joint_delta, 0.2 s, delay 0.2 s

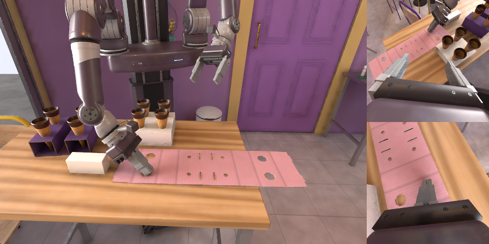R joints 13 53 39 65 83 37 36, 556 -166 868, 37 53 -76, 83 -56 1, 0. L joints 7 -1 44 121 104 41 6, 395 86 1067, 43 -59 -68, -88 -43 -18, 94. Torso joints 797. Base. Camera 1040 -222 1307, -82 29 -50, 34 94 0

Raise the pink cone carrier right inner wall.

R492525470483477498538505 L500499500501500500500500 B500500500
